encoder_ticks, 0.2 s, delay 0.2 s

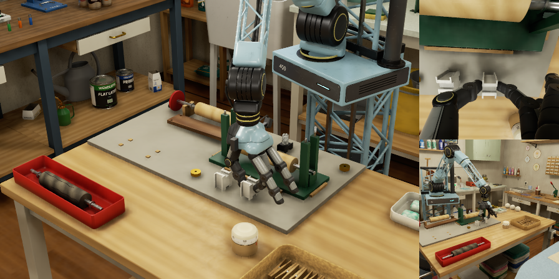R joints -20 38 17 102 -13 41 -64, 620 368 63, -1 3 -100, -29 96 4, 24, tips 0 -24 176, 30 117 163, 0 23 178, -30 114 166. Torso joints 491. Base. Camera 1444 1498 936, -47 -75 -47, -84 54 -2
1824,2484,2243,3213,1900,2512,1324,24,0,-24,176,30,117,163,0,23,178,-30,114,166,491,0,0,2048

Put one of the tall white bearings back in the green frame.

1828,2404,2269,3227,1923,2578,1329,9,0,-11,171,30,104,172,0,3,170,-30,106,171,491,0,0,2048
